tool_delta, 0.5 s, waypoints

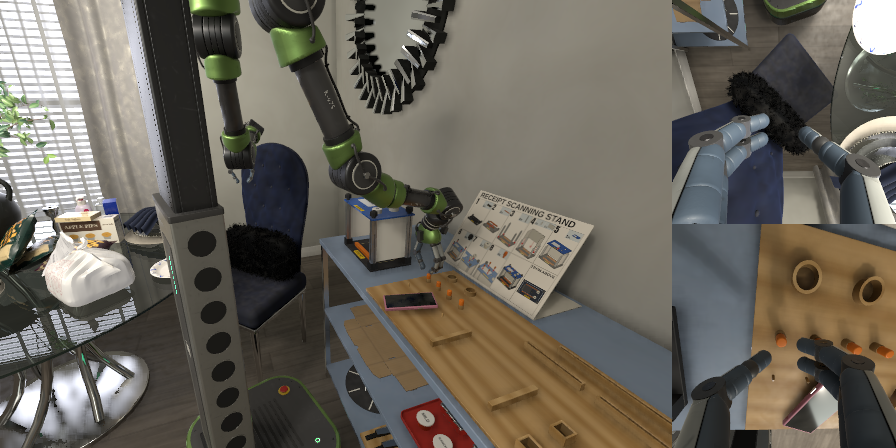R 298 514 978, 6 99 -10, 56 -11 -82, 27, tips 0 -22 146, 12 22 147, -12 22 146. L -444 328 1524, 0 100 0, -97 0 -23, 32, tips 0 25 145, 12 -25 146, -12 -25 147. Base. Camera 582, -1 34 94, 100 2 0

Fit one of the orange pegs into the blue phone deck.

R500495527500500500500t500500500i500500500m500500500 L500500500500500500501t500500500i500500500m500499500 B500500500
